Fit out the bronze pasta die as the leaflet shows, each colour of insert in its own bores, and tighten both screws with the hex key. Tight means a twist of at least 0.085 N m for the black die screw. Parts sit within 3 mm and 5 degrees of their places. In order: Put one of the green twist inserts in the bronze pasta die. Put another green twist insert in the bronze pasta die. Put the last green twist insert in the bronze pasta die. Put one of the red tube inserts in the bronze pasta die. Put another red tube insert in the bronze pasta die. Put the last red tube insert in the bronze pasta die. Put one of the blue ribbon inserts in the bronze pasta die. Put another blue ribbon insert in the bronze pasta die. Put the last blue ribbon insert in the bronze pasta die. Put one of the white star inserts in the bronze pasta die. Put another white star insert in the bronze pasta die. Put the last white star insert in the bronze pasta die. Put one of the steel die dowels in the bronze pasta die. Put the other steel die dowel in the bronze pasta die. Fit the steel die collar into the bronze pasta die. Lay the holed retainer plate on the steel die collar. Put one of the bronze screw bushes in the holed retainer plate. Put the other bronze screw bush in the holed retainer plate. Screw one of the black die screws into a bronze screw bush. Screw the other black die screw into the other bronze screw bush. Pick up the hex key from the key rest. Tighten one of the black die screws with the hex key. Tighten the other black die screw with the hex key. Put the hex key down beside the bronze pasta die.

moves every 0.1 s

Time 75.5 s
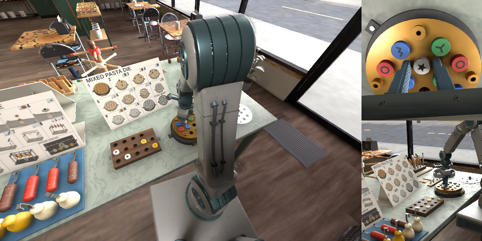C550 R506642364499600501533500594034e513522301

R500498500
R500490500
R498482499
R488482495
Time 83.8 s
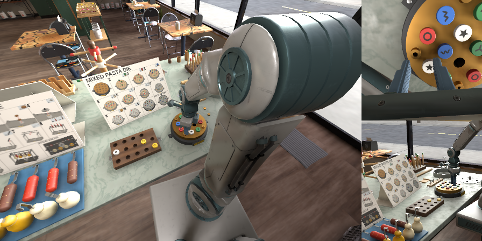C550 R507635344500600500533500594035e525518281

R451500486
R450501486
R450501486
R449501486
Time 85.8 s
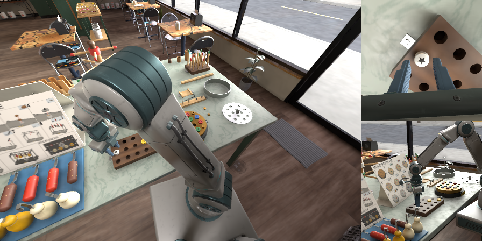C550 R421642321499600500533500594035e482529288

hold
hold
R500504500
R500509500
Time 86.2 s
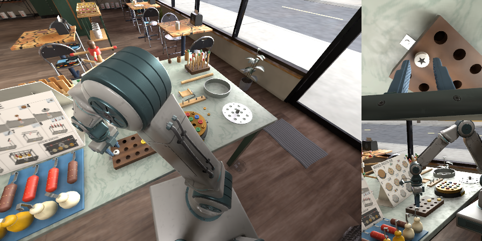C550 R421643320500600501533500594035e482530288

R500511500
R501510500
R501507500
R500504500
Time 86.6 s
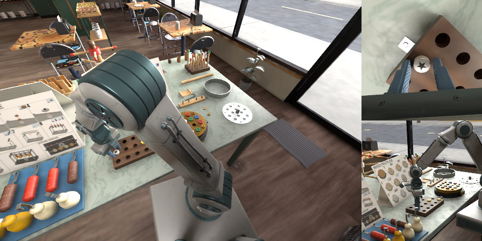C550 R421647320500600501533500594035e480531289

R500502500
hold
hold
R500500500500500500475
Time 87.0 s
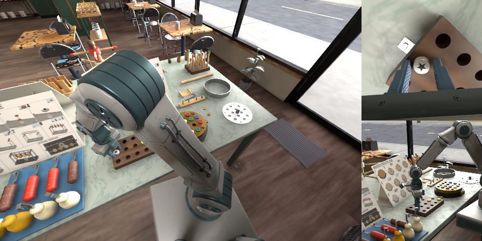C550 R421648320500600501533500594035e479531289

hold
hold
hold
R500498500
R500490500
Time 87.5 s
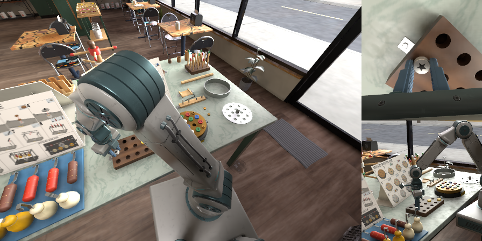C550 R421647320500600501533500594024e479531289

R501480501
R508468504
R518462507
R532471512
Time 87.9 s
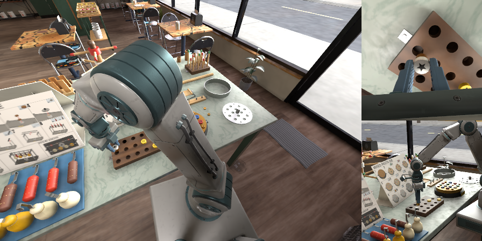C550 R425635322499600501533500594024e488526287

R544485517
R548494520
R549497520
R549499519
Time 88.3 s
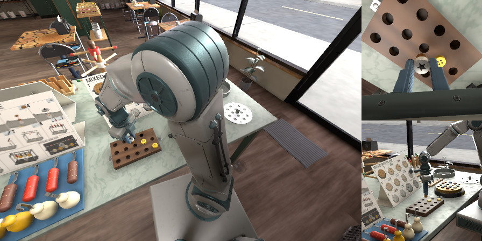C550 R445631330499600501533500594024e502521286

R549499520
R549498520
R549498519
R549498519
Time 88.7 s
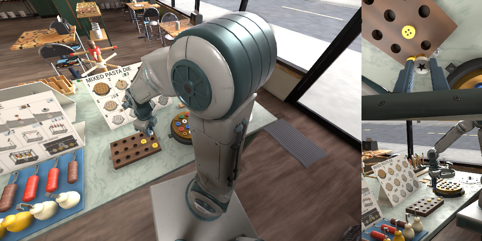C550 R466630338499600501533500594024e513519285

R549498520500500500500
R549499520
R549499519
R549498519
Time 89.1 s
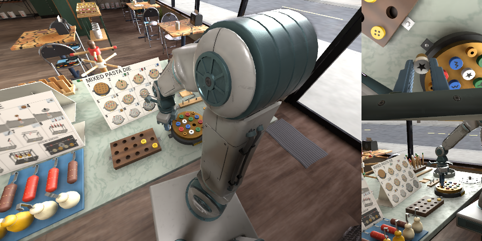C550 R488630347499600500533500594024e519518284

R549498520
R549499520
R547500519
R542503517
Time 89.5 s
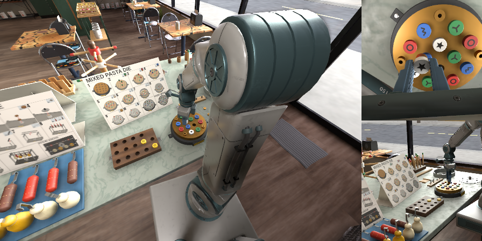C550 R510629355499600500533500594024e522518285

R535507515
R521513509e489503515
R508516503e488503514
R501511500e494502508
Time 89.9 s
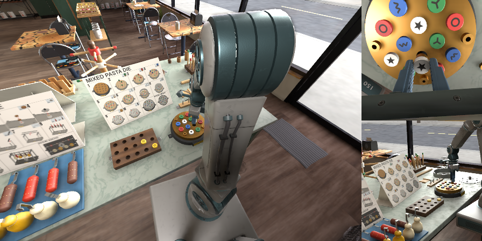C550 R520635359500600500533500594024e518520292

R501503500500500500500
hold
hold
R500502500
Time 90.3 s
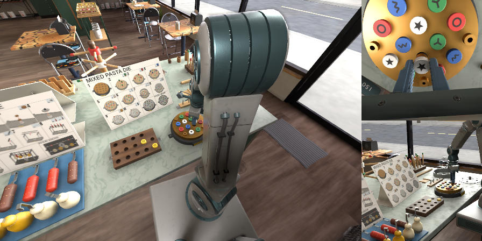C550 R520635359500600500533500594024e518520292

R500505500
R500509500
R500511500
R500512500
